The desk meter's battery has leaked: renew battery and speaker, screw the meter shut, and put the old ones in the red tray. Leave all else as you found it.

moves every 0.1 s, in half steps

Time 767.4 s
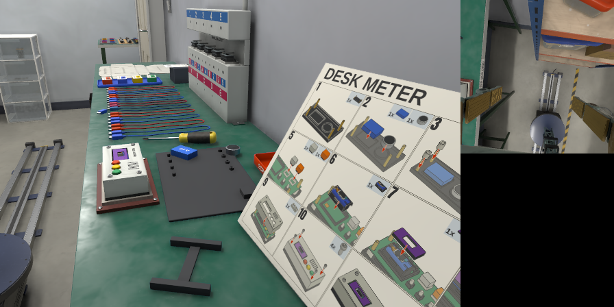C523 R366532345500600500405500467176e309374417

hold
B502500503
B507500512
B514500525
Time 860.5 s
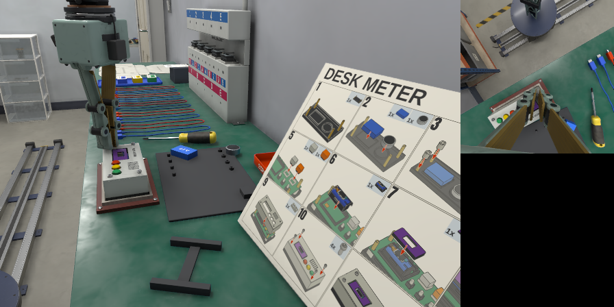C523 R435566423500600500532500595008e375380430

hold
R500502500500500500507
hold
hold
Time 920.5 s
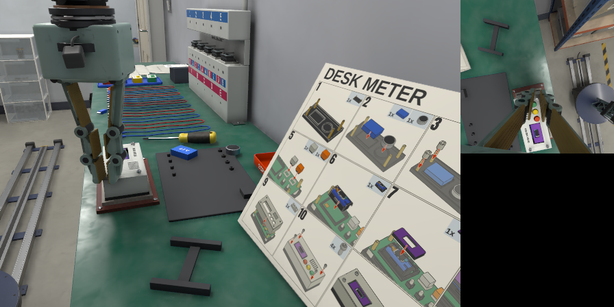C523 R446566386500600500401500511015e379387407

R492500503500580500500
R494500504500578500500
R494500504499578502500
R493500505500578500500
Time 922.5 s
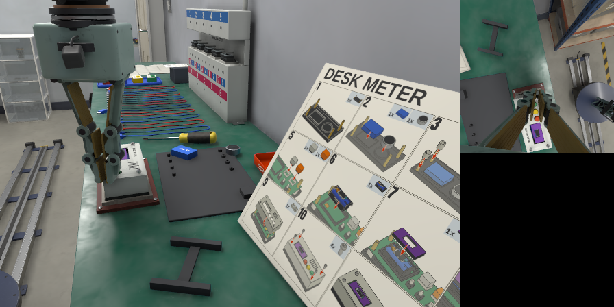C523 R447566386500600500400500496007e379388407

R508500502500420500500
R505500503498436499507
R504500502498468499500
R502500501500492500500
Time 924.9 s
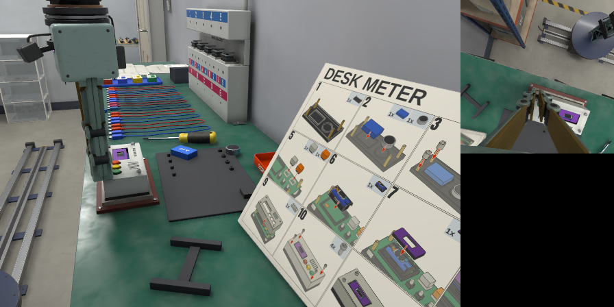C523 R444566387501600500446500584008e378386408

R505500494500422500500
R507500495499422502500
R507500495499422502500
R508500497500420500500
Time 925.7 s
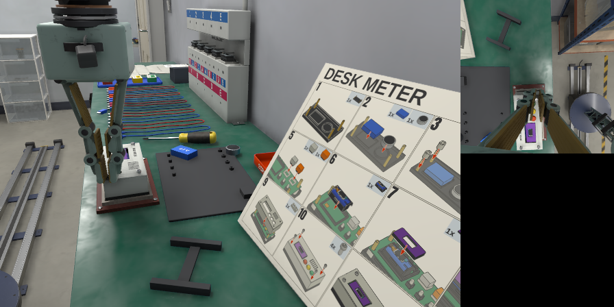C523 R448566386499600500403500477008e379388408

R505500503498442499500
R504502502498474499500
hold
hold
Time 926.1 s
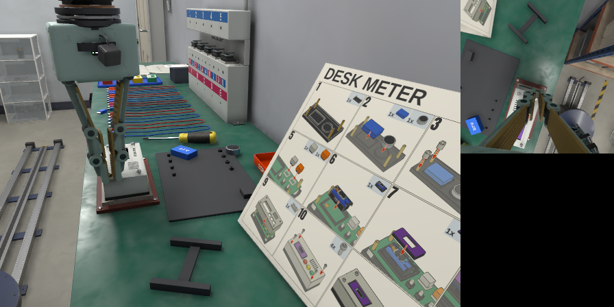C523 R448566386500600500412500452008e380388408

R500500500500502500510
hold
hold
hold
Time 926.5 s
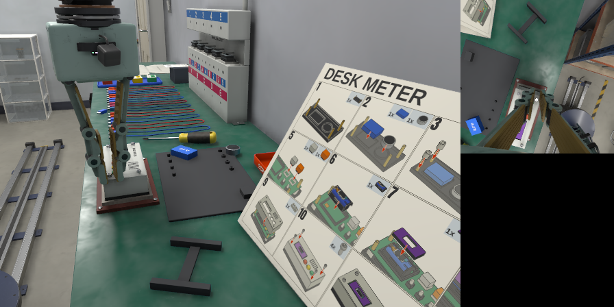C523 R448566386500600500412500453018e380388408

hold
R500496500
R500486500500500500540
R499476506500502500540
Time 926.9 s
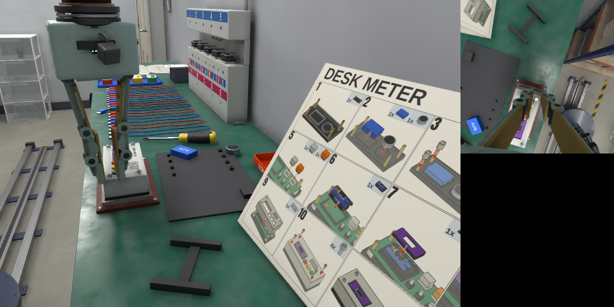C523 R448565386500600500412500453027e379387408

R500472518500506500540
R499474538500508500540
R497482559500510500539
R495490572500512500500
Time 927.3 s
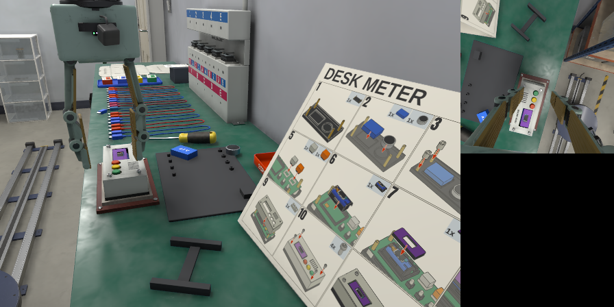C523 R448560394500600500409500458084e376383414

R495496572502514501500
R497504559502512501500
R496512543502510501500
R498526526
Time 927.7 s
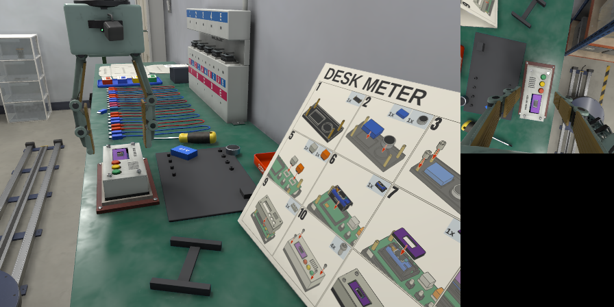C523 R447560407500600499406500467094e376382422

R500540509
R502546501
R500540500
R498530499
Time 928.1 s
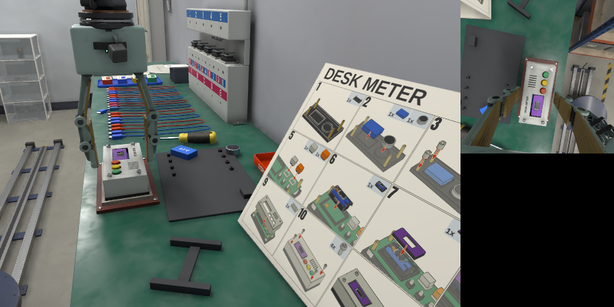C523 R447569408499600500406499467094e382387421

R500522500
R500512500
R500504500
hold
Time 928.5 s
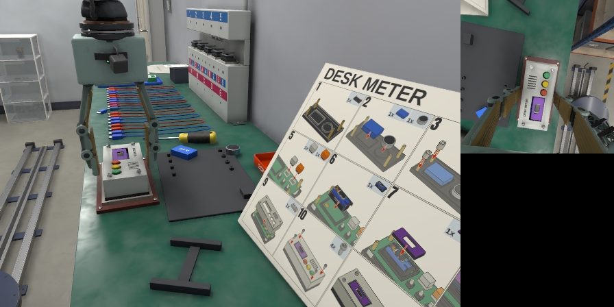C523 R447572408500600500406500467094e384389421

R498500499500502500479
R500500500
R500500500500500500500
hold
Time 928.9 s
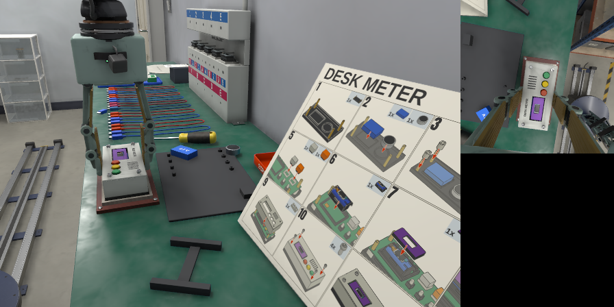C523 R447572408500600500405500468077e384389421

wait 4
R500498500
R500494500
R500490500
R500490500
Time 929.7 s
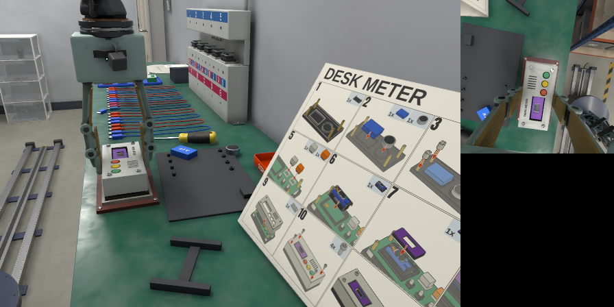C523 R447571408500600500405500468077e383388421

R500494500
R500496500
hold
hold
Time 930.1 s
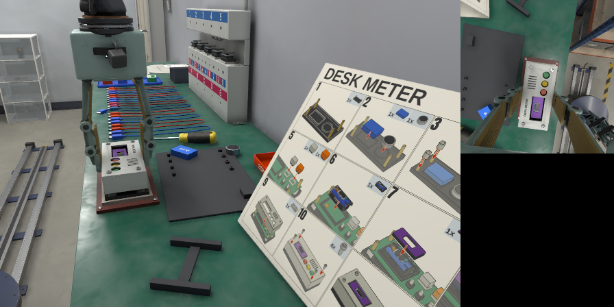C523 R447570408500600500405500468077e382388421

R500488500
R500474500
R500460500
R502456496
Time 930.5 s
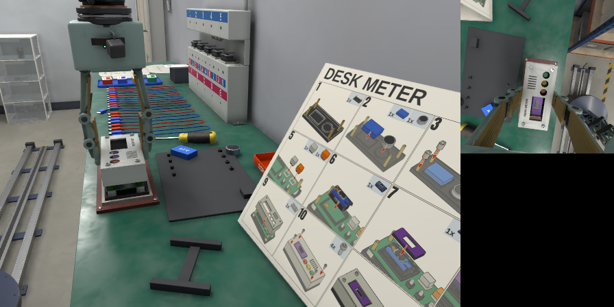C523 R447565408500600500405500468077e379384421

R504464479
R509478455
R514492429
R516498412
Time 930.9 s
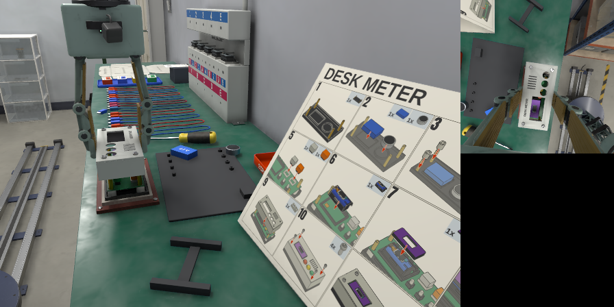C523 R448560402500600500405500467077e377383417

R519500402
R520502400
R517504401
R517506401
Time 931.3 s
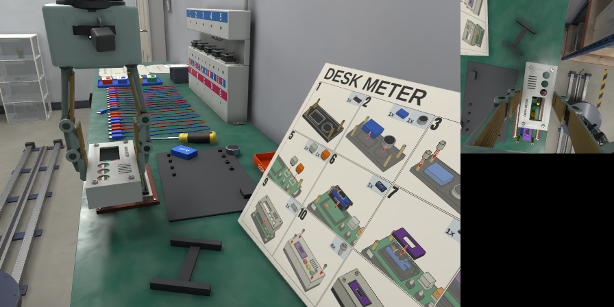C523 R453560378499600502405500467077e378388403

R517510405
R518520413
R512528437
R507536461
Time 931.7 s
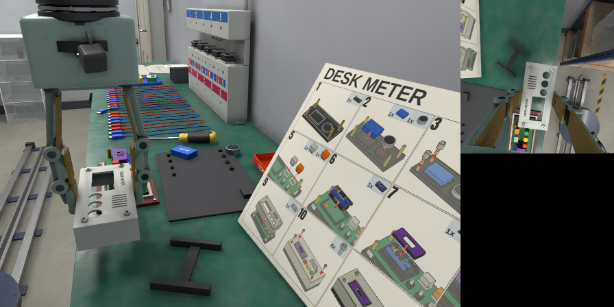C523 R456564359499600502405500468077e381395392

R504544484
R502550496
R501546503
R499534502
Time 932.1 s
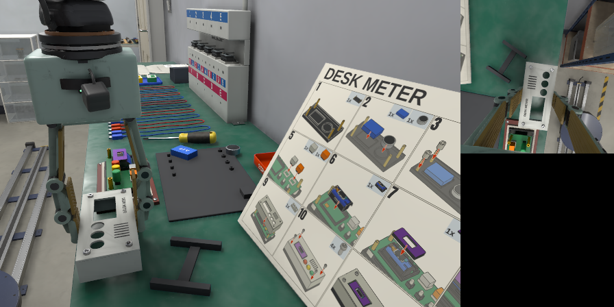C523 R456574357499600500405499467077e386401390

R499522502
R499514502
hold
hold
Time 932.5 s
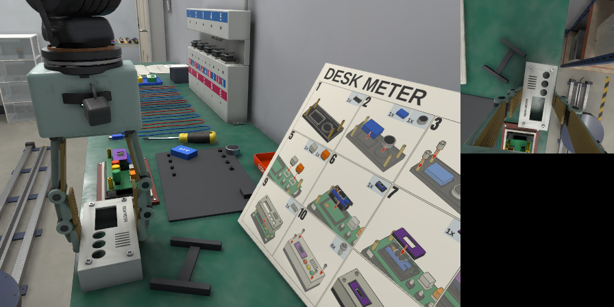C523 R456577357500600500405500468077e387403389

R500500500
hold
hold
hold
R500500500500500500517
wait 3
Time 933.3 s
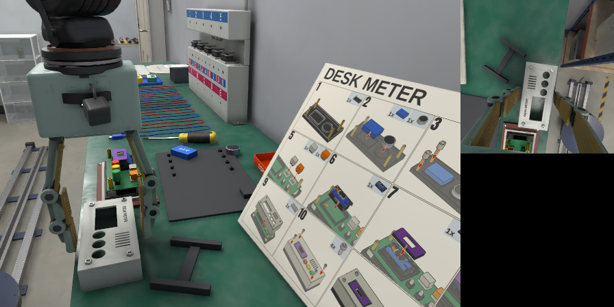C523 R456577357500600500405500468094e387403389

hold
R500492500
R502480501
R502466501
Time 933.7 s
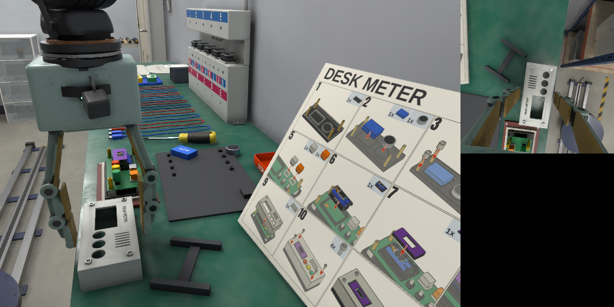C523 R456574357500600500405500468094e386401390

R499456502500500500488
R495454513
R495458531
R491468561
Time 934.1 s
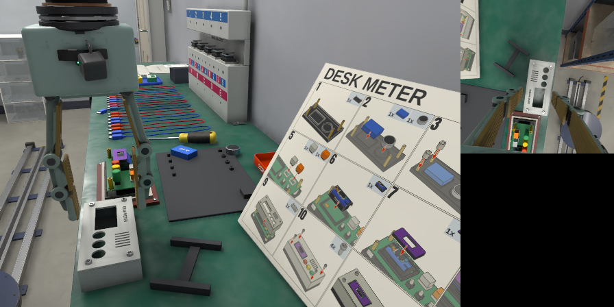C523 R456565362500600500405500468082e381395394

R484476588
R478486604
R479492606
R481498607
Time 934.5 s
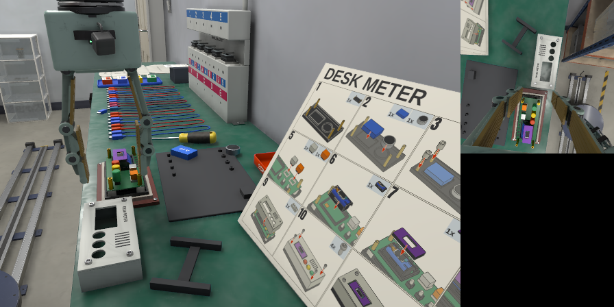C523 R451562385501600499405500468082e379387407

R481500607
R481502598
R484504584
R489508562
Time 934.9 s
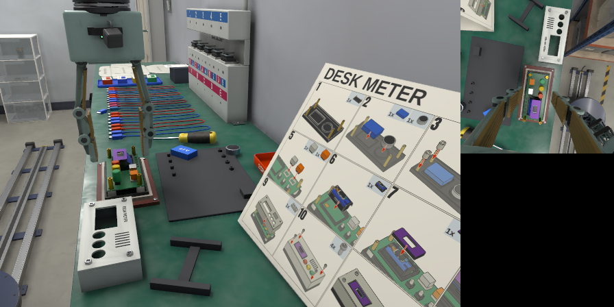C523 R448562405500600498405500468082e378384419

R493512539
R497510519
hold
hold
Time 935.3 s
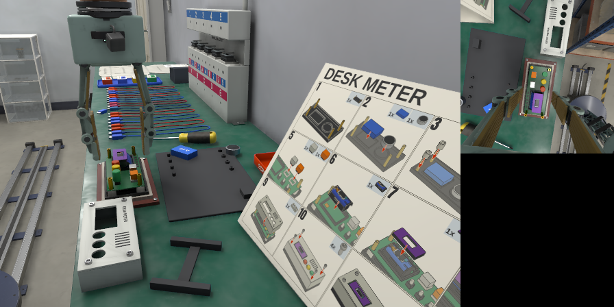C523 R447564408500600499405500468082e379384422

hold
R500518500
R500536500
R500542500
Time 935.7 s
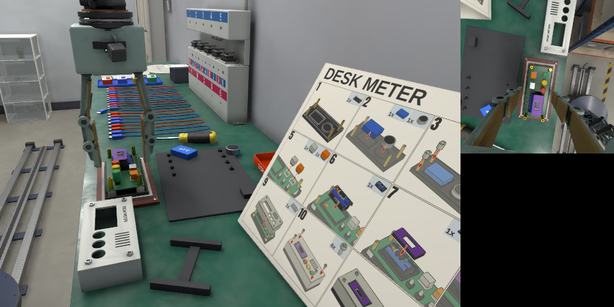C523 R447569409499600500405499468082e381386421

R498536499
R500526500
R500520500
hold
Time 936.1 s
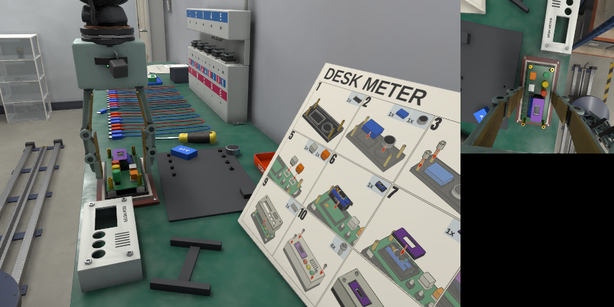C523 R447574408499600500405499468082e385390420

hold
hold
R500500500500500500481
hold
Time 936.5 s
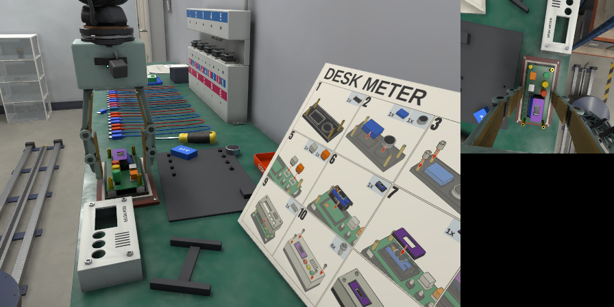C523 R447574408500600500405500468078e385390420

hold
hold
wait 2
R500496500
R500492500
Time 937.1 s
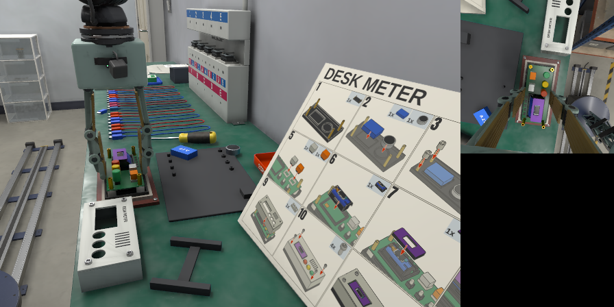C523 R447574408500600500405500468066e385390420

R500486500
R500482500
R500476500
R500474500
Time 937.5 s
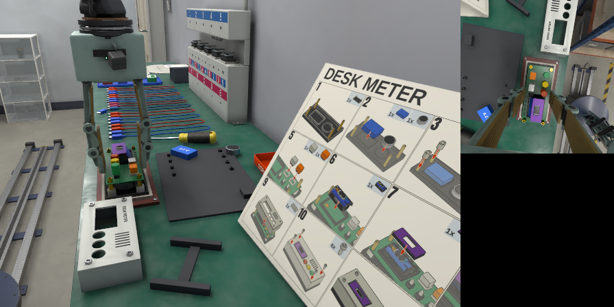C523 R447570408500600500405500468066e382387421

R500474500
R502474496
R514474482500504500500
R525478464500510500500
